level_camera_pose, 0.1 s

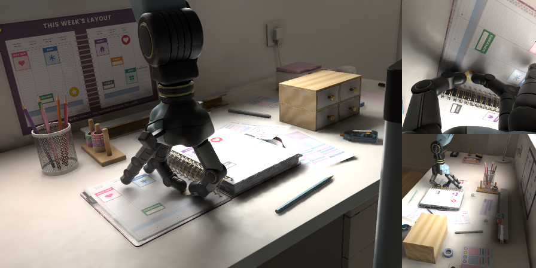R -55 350 633, 0 100 1, -83 -1 56, 8, tips 0 -17 158, 30 125 157, 0 15 160, -30 120 161. Base. Camera 361, -3 36 93, 100 9 0
R486587408500600501417499556008t500500500i500500500m500500500r500500500 B500500500

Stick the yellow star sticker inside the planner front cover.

R487588408501600501418500557008r500504496
